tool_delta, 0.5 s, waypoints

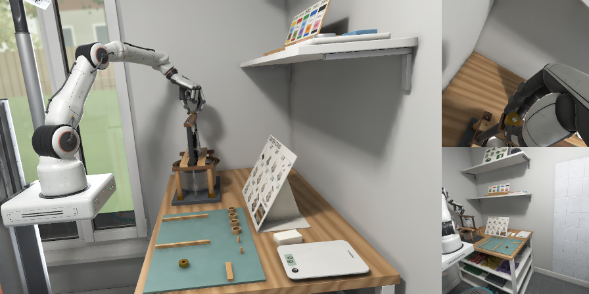R -157 170 1683, 0 100 0, 99 0 -11, 17, tips 18 47 176, 35 84 178, 8 87 178, -15 61 79, -31 59 72. Base. Camera 554, -2 21 98, 100 8 0

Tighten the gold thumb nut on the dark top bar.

R497501499500499502510t500494499i499507500m500506499r500500501l500500501 B500500500
